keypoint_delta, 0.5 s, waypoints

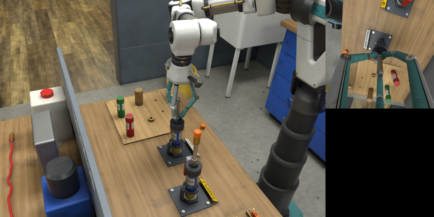R 66 630 808, 0 100 0, -99 0 -13, 11, tips 0 -11 198, 10 6 199, -11 7 198. Base. Camera 804, 1 60 80, 100 -2 0

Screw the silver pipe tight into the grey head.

R500499501489501465512501533t500520492i473485487m524484487
